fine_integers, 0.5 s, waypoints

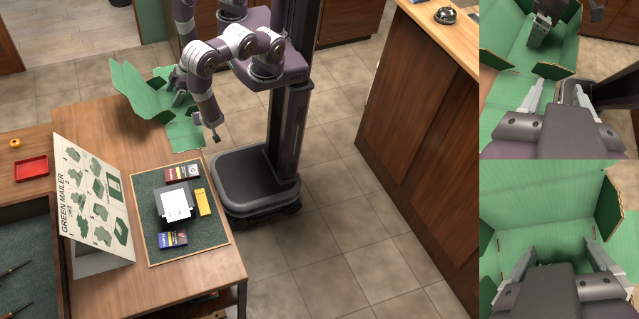R 377 -36 20, 47 -1 -88, -1 -100 0, 94. L 297 137 48, 0 -75 -66, -100 2 -3, 58. Base. Camera 559 1323 1270, -21 -59 -78, -94 33 0
37695,-3611,1993,30420,-214,7573,9380,29652,13662,4761,16923,-17570,7945,5820,0,0,0

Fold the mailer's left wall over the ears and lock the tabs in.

37758,-3677,1623,30275,-197,7515,9400,29248,15988,5049,18473,-11950,7260,3692,9,-6,3
